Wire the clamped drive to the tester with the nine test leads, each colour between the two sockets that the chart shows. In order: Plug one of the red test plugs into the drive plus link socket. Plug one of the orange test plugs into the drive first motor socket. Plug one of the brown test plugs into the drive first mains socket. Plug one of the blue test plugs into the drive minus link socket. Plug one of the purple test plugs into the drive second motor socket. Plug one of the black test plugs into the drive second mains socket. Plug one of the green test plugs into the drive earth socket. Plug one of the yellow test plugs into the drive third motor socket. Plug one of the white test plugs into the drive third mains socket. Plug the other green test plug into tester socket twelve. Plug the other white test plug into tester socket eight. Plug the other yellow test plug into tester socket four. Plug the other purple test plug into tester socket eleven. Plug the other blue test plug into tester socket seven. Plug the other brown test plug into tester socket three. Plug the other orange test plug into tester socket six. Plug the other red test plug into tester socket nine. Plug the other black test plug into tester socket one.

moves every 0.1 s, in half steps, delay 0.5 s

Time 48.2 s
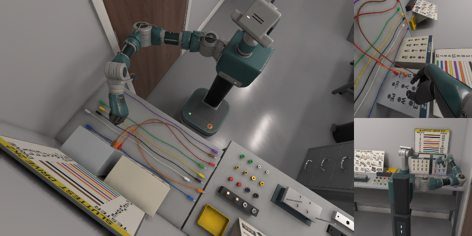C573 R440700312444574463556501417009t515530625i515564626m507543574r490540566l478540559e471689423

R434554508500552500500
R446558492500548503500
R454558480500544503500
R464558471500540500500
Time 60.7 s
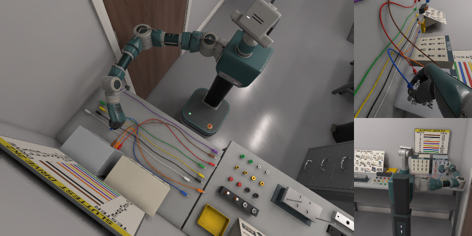C573 R435727308453574451572500431000t514537624i517557625m507545563r490543556l478542551e472695422

hold
Ri502488496
hold
hold
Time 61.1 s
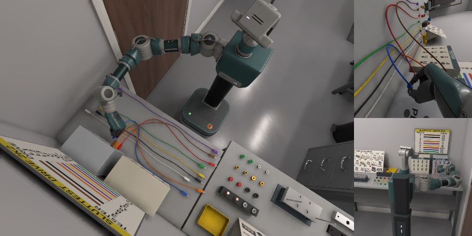C573 R436731299464574443584500446000t514537624i520557626m507545563r490543556l478542551e471699409

R501496499
R500496494499498501500
R498496490499496501500
R497496489
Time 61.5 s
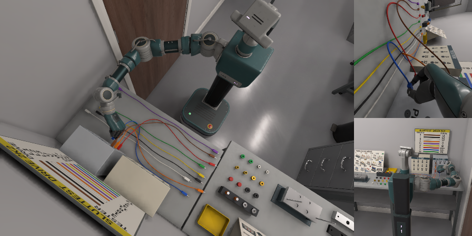C573 R435732299464574443584500446001t516536624i516558626m507545563r490543556l478542551e471700407

R497496489501498501500
R497498492
R498500493500500500500
R498498496
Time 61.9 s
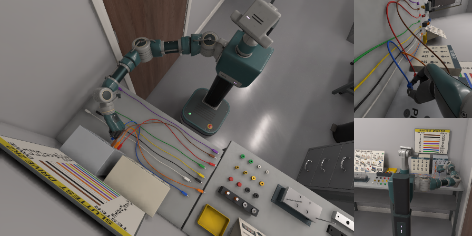C573 R435732298464574443585500447001t516536624i516558626m507545563r490543556l478542551e471700406

R500498497t501513496i502486495
Rt502516495i503483493
Rt501518494i503480492
Rt502521492i504478490
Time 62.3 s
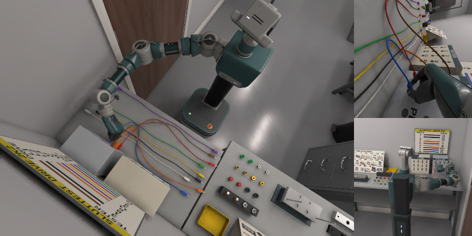C573 R434732296465574443585501448001t516536624i516558626m507545563r490543556l478542551e471700402

Rt503527488i506473487
R500498497t503530486i506470485
R498498496
R497498492i506470484
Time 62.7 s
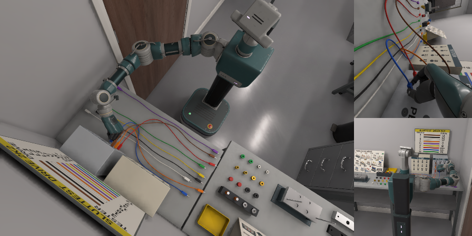C573 R433732295465574442585500448000t516536624i516557625m507545563r490543556l478542551e472700401

R497498492
R497498489
R494498486
R492498485
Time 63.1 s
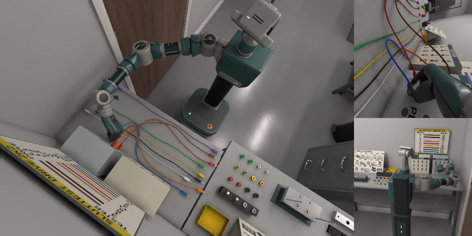C573 R433732295465574442585500448000t516536624i516557625m507545563r490543556l478542551e472700401

R492500485
R494498489
hold
R495498490
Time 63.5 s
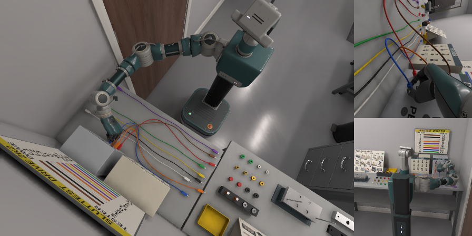C573 R433732294465574443585500448000t517537624i516557625m507545563r490543556l478542551e472700399

hold
R498498496t500529486
R501498501
R506498505
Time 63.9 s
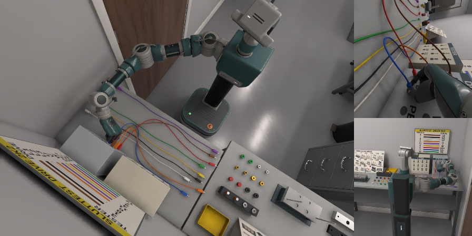C573 R432732293465574443586500448000t518537624i517557625m507545563r490543556l478542551e472700396

R509498508
hold
Rt501523491i504476489
Rt502524490i505475488
Rt502527488i505472486
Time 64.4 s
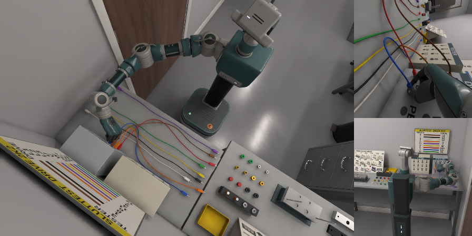C573 R432732293465574443585500448000t517536624i516557625m507545563r490543556l478542551e472700397

Rt502522491i504477490
Rt501508498i502492498
Rt500499500i501500500
Rt500499500i500501500
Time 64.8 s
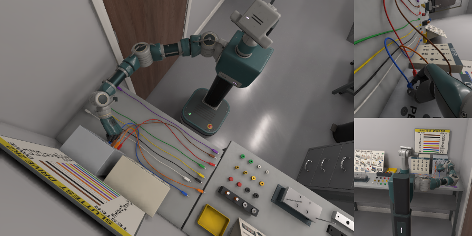C573 R432732293465574442585500448000t515536624i517557625m507545563r490543556l478542551e472700399

Rt500499499i499502499
Rt500498499
Rt500496500i499504500m500500502r500499501l500499501
Rr500499502l500500503
R503498503m500499507r500498506l500499503
R504492504m500499504r500499504l501497504e499492501
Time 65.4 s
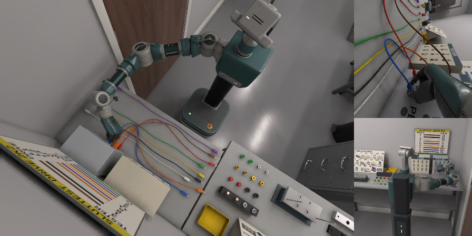C573 R433732294465574442585500448004t515534624i516559626m507545563r490543556l478542551e472700400

R508484510m499499506l501498504
R515474522500506500500m499500505r500500502l500500503
R522470538500516500500m500500505l500501503
R526474558500528500500r500500502l500500502
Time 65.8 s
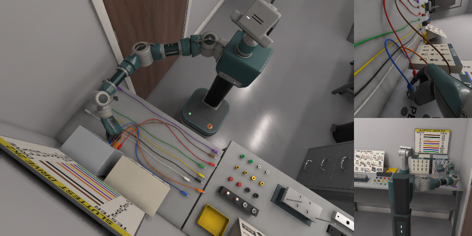C573 R433732294465574442585500448009t515530624i515563626m507545565r490542558l478541553e472700400

R531480573500538500500r500500502
R533488583500546500500r500500502
R530494586500550500500r500500502l501500501
R524498586500550500500r500500502
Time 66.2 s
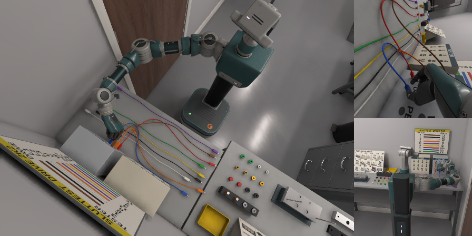C573 R434728297463574444583500445009t515530624i515564626m506543572r490541562l478539557e471698404

R519500587499552499500
R512504589500552497500
R506504589501552499500
R503506589500552500500
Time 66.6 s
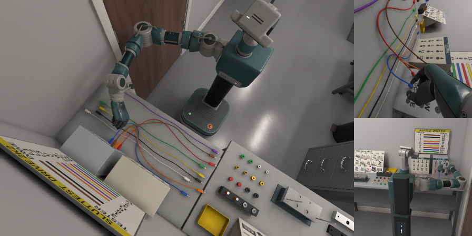C573 R439724314447573457563501423009t515530624i515564626m507543574r490541565l478539559e472694426

R502506588500552500500
R498510587500552500500
R496512582500554500500
R490520574500554500500
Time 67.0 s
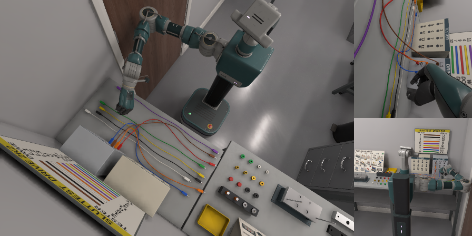C573 R442725334435573480530500405009t515530624i515564626m507543574r490541566l479539560e478689445

R484528566500552500500
R477534555501546499500
R475534542501540499500
R480530525500530500500
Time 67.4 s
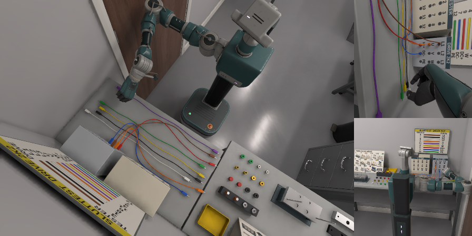C573 R441726354432573505492500400009t515530624i515564626m507543574r490541566l479539560e485686456

R488520513500518500500
R495508506500508500500
hold
hold
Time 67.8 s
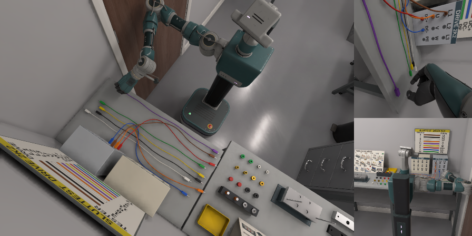C573 R437732368438573529458500409009t515530624i515564626m507543574r490541566l479539560e486685458

R501506501501504501500
R499514501501508501500
R496524502500510500500
R495528503500510500500
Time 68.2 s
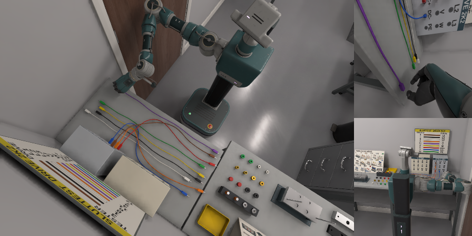C573 R434736371442573536447500415009t515530624i515564626m507543574r490541566l479539560e485686456

R497526503500508500500
R503522500
R503514500
R501508501
hold
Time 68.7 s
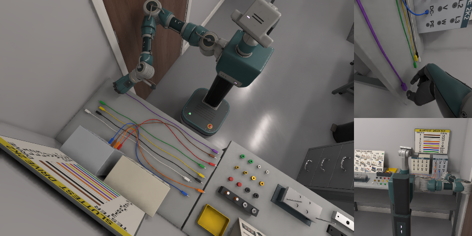C573 R434739371444573539443500418009t515530624i515564626m507543574r490541566l479539560e483687454

hold
R503500500t501504501i501494500
R503498500
Rt501505500i501493500
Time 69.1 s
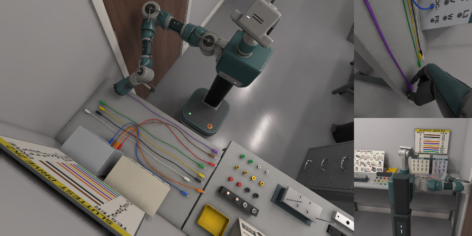C573 R433744372445573541440500420009t515530624i515564626m507543574r490541566l479539560e482688452

Rt501507500i501493500
Ri501492499
Rt501510496i502488495m500500499r500500499l500500499
Rt502521491i504478490m500500497r500500497l500500497
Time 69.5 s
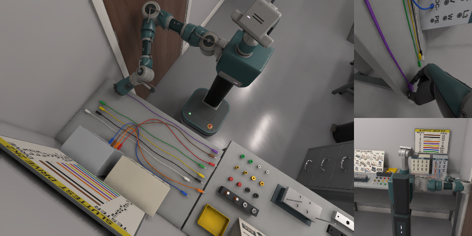C573 R433744372445573541440500420007t514531625i515562626m507543574r490541566l479539560e482688452

R503498503t504529486i506471485
R504492501t503526489i505475488m500500497r500500497l501500497
R504482498500498500500t503523491i505476489m500500497r500500497
R505464488500490500500t502514495i503484494m500500497r500500497l501501498
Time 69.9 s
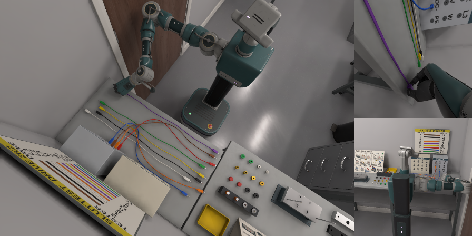C573 R433744372445573541440500420002t515534626i516557627m507543574r490541566l479539560e482688452

R507450477500482500500t502512496i502487495m500500497r500500497l500500498
R511444461500470500500t502513496m500500497l500500498
R513442447500458500500m500500497r500501497l500500498
R514446440499450501500t502515495i503485494m500500497l500501498
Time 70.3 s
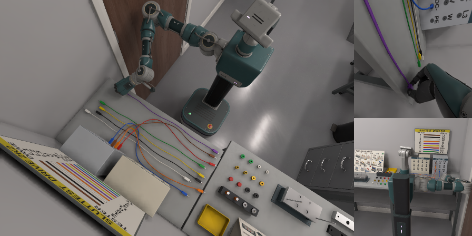C573 R433743372445573541441500420000t515535624i516556626m507544570r490540562l479539556e482688452

R512452436499448501500t502518494i503483493m500500497l500501498
R512456433500448500500t503521492i504480491m500501498r499501498
R513460428500448500500t503523491i504478490l500501499
R512464427500448500500t504526489i505475488m500501499r500501499
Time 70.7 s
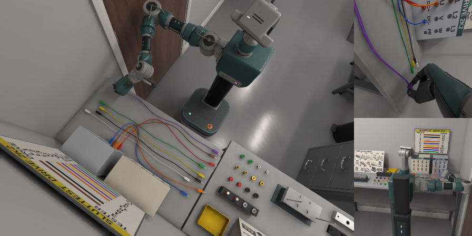C573 R434733365439573531455500411001t515534624i516557626m507544567r490540559l479540554e483687454

R510466426499446501500t504528488i505473487r500501499
R510468426499446501500e479504460
R509472424500448500500
R507474423500448500500i505473486e474506442
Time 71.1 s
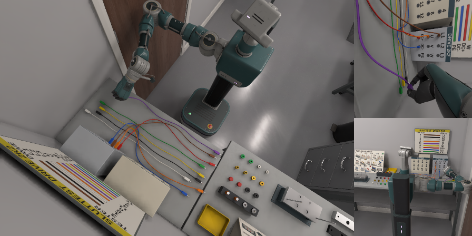C573 R436724350432573506492501400001t514535624i516556625m507544563r490542556l479541552e482687452

R507480423500446500500e475508435
R505484426499448501500e478508426
R502492426499450501500e480514418
R498504431499452501500e484516413
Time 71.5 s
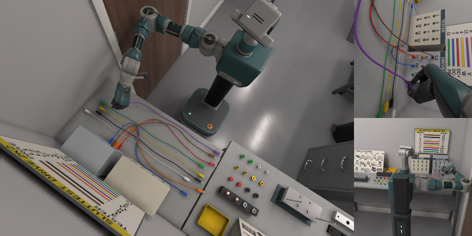C573 R438717332435573480530500405000t514535624i517556626m507545563r490543556l478541551e478689445

R495514437499458501500e488516411
R493516451500468500500
R492516464500480500500t505525490i505476489r500501500
R493512478499490501500t504517494i503484493
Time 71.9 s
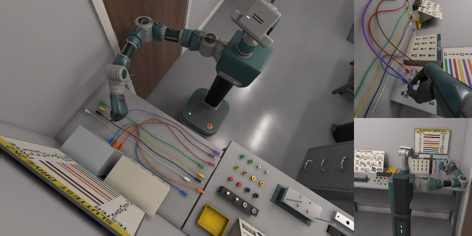C573 R438713315448574457564500423000t514535624i516556626m507545563r490543556l478541551e473690430

R495508488t504513496i502488495
R500502494i502487495
Rt502513496
hold
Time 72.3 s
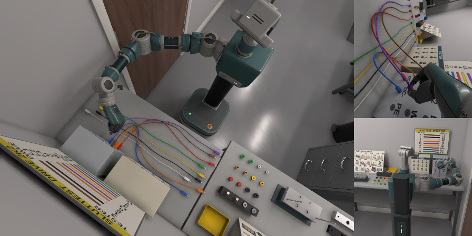C573 R437717302462574444583500444000t514535624i516556626m507545563r490543556l478541551e471693412

hold
R501498499
R498496496
R497496492503498500500
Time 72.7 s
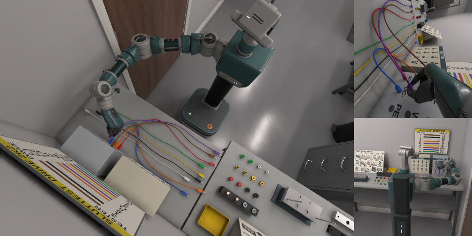C573 R436718299463574443584500446001t516535624i516557626m507545563r490543556l478542551e471694407

R495496490
R498496490
R497496492
R498496493
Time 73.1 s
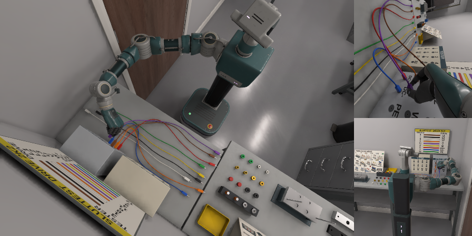C573 R436718299463573443584500446002t516535624i516557626m507545563r490543556l478542551e471694407

R498498496
Rt501515495i503485494
Rt501517494i503482493
Rt502520493i504480492
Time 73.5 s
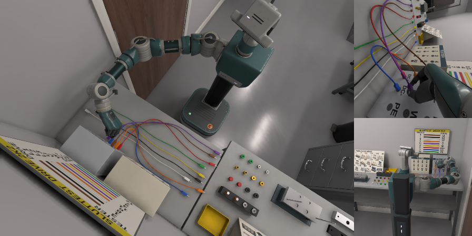C573 R434718297464574444584500447002t516535624i516557626m507545563r490543556l478542551e471694403

Rt502523491i504477490
Rt502525490i501475488
Rt503522491i497478489
Rt505524490i502476488
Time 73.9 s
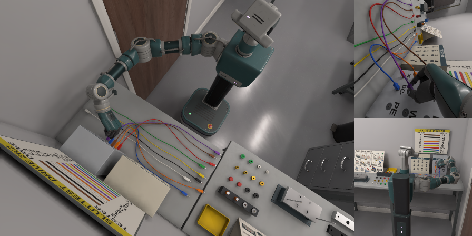C573 R434718296464574444585500447001t516535624i516557625m507545563r490543556l478542551e471694402

Rt506526488i505475487
Rt504518493i503483492
hold
R501498499t503513496i502487495
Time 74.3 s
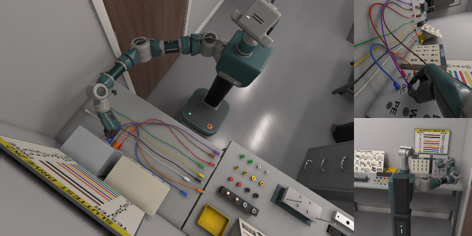C573 R434718296464574444584500446000t514537624i518555625m507545563r490543556l478542551e471694402

R500498497
R498498493t503515495i503485494
R497498492t503519493i503481492
R497498489t503522491i504478490
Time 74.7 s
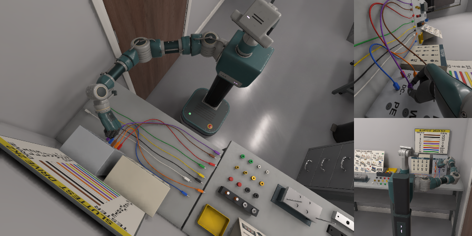C573 R434718296464574444584500446000t515536624i516555625m507545563r490543556l478542551e471694402

R494498486t503525489i505475488
R492500488t503528487i506473486
R492500488t503531485i506470484
R494500489
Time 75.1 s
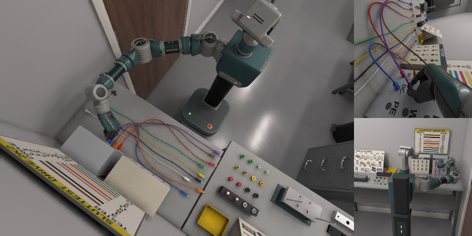C573 R433718295464574444585500447000t516535624i517556625m507545563r490543556l478542551e471694401

R494500492t502531486
R494500492
R495500493
R499500499
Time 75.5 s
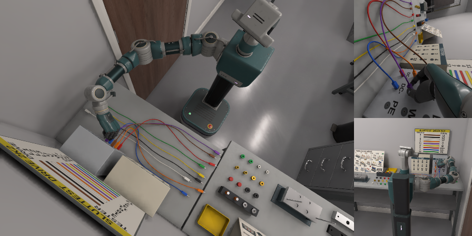C573 R433718294464575444585500447000t517536624i516556625m507545563r490543556l478542551e471693398

R503500503
R505500507
R508498510
hold
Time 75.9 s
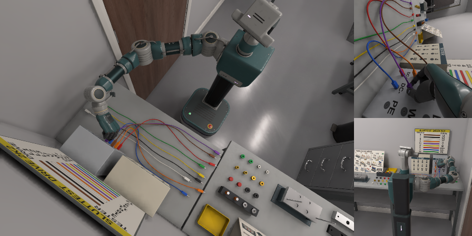C573 R432718293465575444585500447000t518536624i516556625m507545563r490543556l478542551e471693397

R507498507t503528488i506472486
Rt503531485i506469483
hold
Rt503524490i505476489
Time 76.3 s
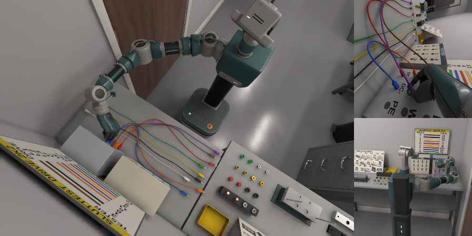C573 R433718294464574444585500447000t516535624i516556625m507545563r490543556l478542551e471694398

Rt501508498i501491497
Rt501499500i500501500
Rt501498500
Rt501498500i500501500
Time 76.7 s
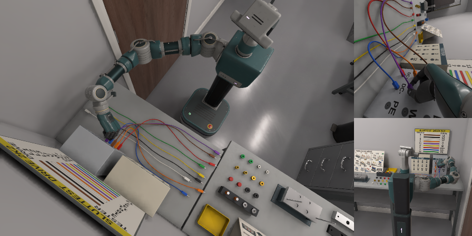C573 R433718294464574444584500446000t514536624i516556625m507545563r490543556l478542551e471694400

Rt501498500i500501500
Rt500495500i499505499m500500502r500499501l500499501
Rt500497500i499505499r500499502l501498503
Rm500499507r500498506l501498505
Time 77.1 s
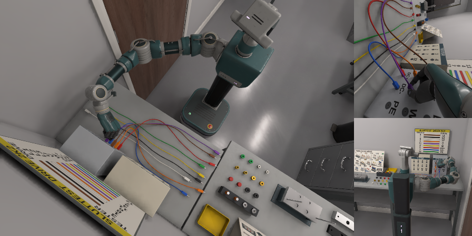C573 R433718295464574444584500446003t514534624i516559626m507545563r490543556l478542551e471694400

Rt501500500i500501500m500497506r500499504l500500504
R504496501m499499506r500497504l500500502
R504490504m499500505r500498503l500500502
R508482510500502500500r500499503
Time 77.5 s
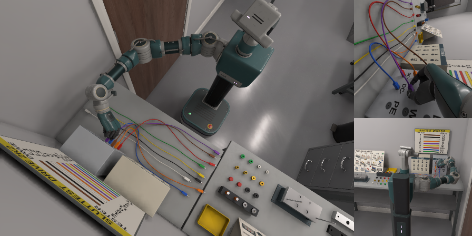C573 R433718295464574444584500446008t514530624i515562625m507545564r490543556l478541552e471694401

R511472523500510500500l500500502
R512468538500522500500r500500502e496482558
R508476551500536500500r500501501l501500501
R503486556500546500500r500501501l501500501
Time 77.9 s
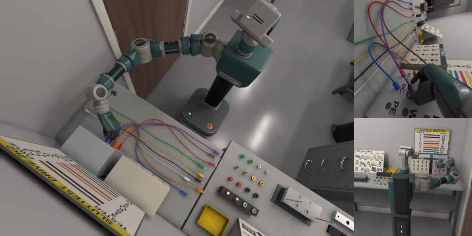C573 R433718295464574444584500446009t515530624i515564625m506543571r490540562l478540556e471694400

R490500556500552500500
R480510552499554501500
R470518548500556500500
R466522544499556499500
